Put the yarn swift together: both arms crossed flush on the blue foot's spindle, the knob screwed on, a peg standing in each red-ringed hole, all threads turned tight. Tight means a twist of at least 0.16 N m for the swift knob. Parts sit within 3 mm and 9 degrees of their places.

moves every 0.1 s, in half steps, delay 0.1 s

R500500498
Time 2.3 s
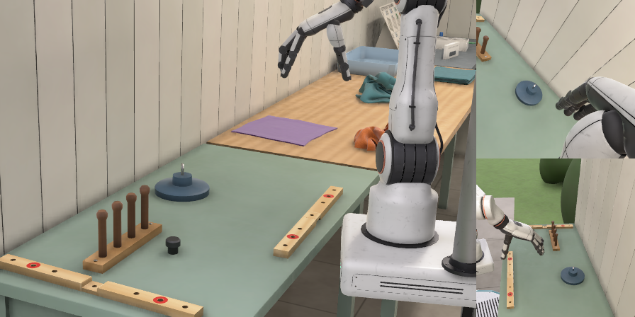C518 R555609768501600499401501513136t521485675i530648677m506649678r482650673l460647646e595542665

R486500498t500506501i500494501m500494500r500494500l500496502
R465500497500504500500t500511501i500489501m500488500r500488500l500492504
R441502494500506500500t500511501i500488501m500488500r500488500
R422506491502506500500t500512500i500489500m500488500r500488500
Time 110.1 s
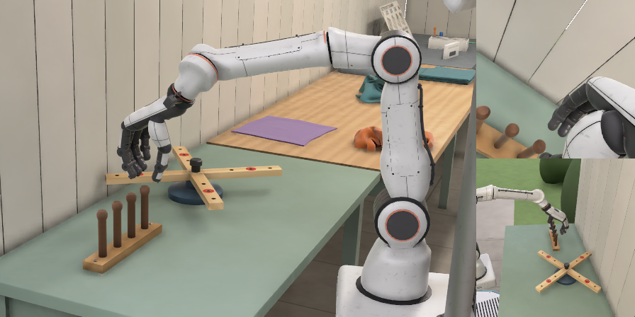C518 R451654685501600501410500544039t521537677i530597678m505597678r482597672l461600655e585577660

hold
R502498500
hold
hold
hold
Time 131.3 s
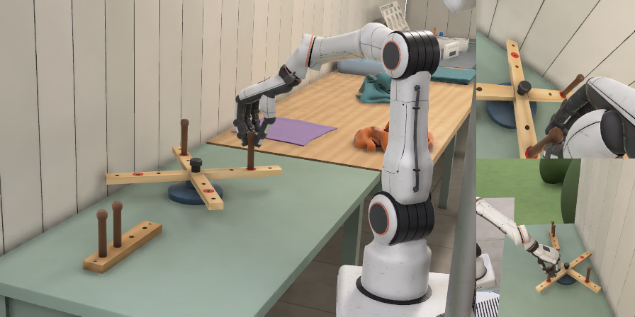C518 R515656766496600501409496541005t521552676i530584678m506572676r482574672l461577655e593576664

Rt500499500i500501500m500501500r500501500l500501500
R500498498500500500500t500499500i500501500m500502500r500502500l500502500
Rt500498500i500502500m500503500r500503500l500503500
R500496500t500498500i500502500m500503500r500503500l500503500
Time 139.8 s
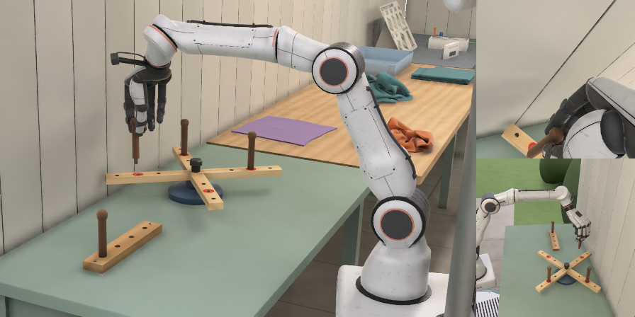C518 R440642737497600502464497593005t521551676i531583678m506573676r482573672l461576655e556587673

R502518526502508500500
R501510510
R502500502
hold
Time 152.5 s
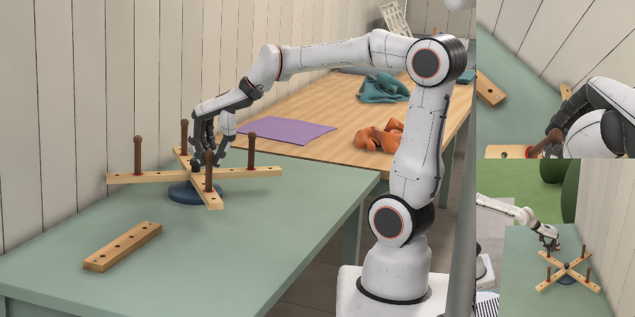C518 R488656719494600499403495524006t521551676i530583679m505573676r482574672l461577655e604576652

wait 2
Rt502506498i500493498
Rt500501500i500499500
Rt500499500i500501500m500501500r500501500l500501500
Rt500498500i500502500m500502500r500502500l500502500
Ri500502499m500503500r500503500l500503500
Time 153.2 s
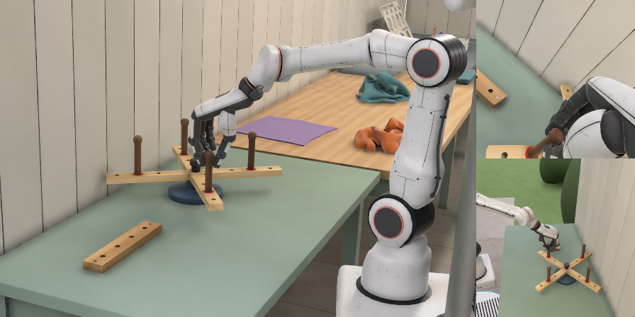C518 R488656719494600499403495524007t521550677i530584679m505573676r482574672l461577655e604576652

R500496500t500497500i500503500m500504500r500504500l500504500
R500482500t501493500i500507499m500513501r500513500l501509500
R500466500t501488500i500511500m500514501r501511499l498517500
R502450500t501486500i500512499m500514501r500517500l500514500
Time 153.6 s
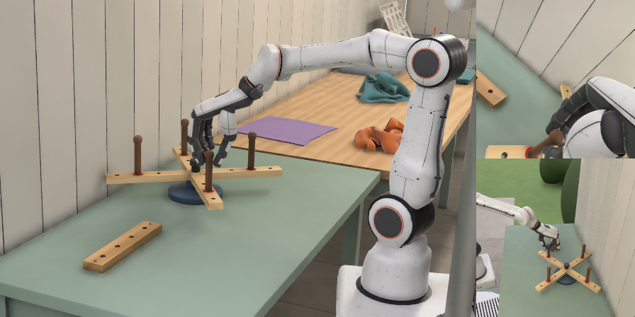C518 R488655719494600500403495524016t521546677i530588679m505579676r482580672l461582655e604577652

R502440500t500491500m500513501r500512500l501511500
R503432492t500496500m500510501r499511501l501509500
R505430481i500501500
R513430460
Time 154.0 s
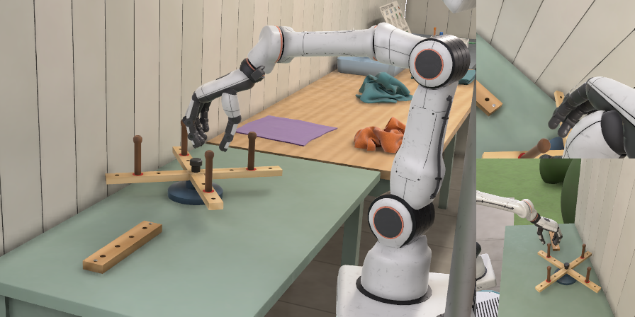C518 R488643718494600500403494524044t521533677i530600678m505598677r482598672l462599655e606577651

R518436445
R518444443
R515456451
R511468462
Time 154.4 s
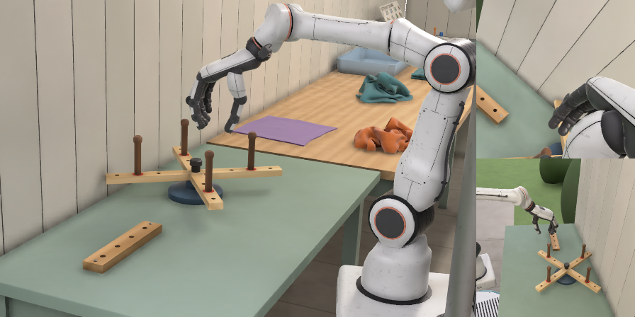C518 R491629708494600500403494525045t521533677i530600678m505600678r482600673l461603655e613578647

R506478473
R502488486
hold
hold
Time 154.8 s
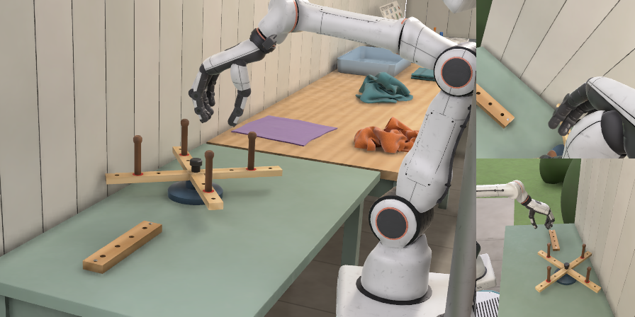C518 R492623702494600500403494525045t521533677i530600678m505600678r482600673l461603655e617579646

hold
hold
hold
hold
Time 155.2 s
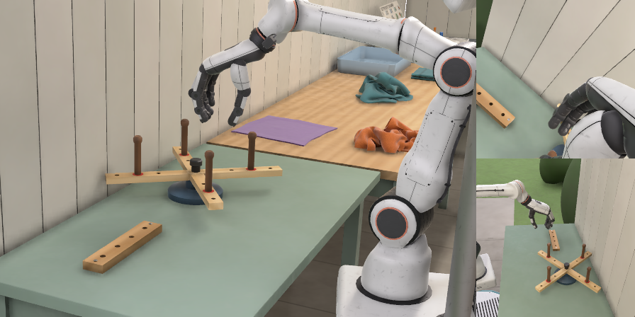C518 R492623702494600500403495524045t521533677i530600678m505600678r482600673l461603655e616579646

hold
hold
hold
hold
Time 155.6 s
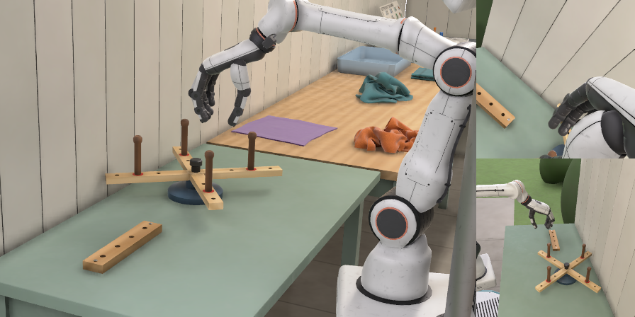C518 R492624702494600500403495524045t521533677i530600678m505600678r482600673l461603655e616579646

hold
hold
hold
hold
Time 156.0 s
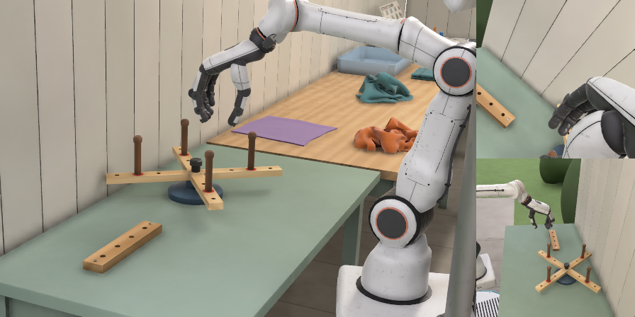C518 R492624702494600500403495524045t521533677i530600678m505600678r482600673l461603655e616579646

done
